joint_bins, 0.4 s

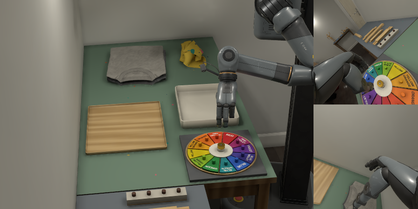R joints 108 33 -67 71 -106 88 -120, 588 91 488, 0 0 -100, 100 0 0, 96, tips 17 -13 122, 29 106 123, 6 107 125, -18 107 121. L joints -44 24 12 144 -7 -103 89, 219 488 163, 0 0 -100, 9 -100 0, 44, tips 17 -17 124, 26 -77 125, 6 -77 125, -13 -40 67. Torso joints 716. Base. Camera 129 2055 1189, 17 -83 -52, -98 -18 -3

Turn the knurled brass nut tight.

done
